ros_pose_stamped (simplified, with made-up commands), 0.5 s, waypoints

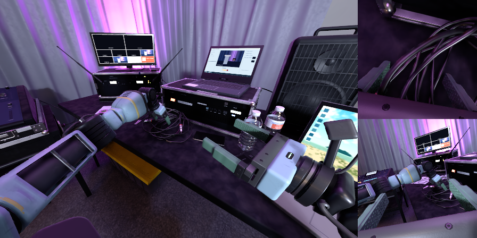R 494 96 236, 27 96 7, 96 -28 0, 110. L 755 524 16, 45 0 -89, -2 -100 0, 95. Head 34 28. Camera 245 51 396, 73 50 -48, 56 -83 0
right_pose: {position: {x: 0.4938, y: 0.0957, z: 0.2355}, orientation: {x: -0.543, y: -0.409, z: -0.585, w: 0.441}}
right_gripper: {position: 0.1097}
left_pose: {position: {x: 0.7551, y: 0.5237, z: 0.0161}, orientation: {x: 0.973, y: -0.009, z: 0.231, w: 0.000}}
left_gripper: {position: 0.0954}
head: {pan: 0.599, tilt: 0.497}

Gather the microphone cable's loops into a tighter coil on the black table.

right_pose: {position: {x: 0.4938, y: 0.0956, z: 0.2356}, orientation: {x: -0.543, y: -0.409, z: -0.585, w: 0.442}}
left_pose: {position: {x: 0.7551, y: 0.5237, z: 0.0162}, orientation: {x: 0.973, y: -0.009, z: 0.230, w: 0.001}}
left_gripper: {position: 0.0895}
head: {pan: 0.596, tilt: 0.497}
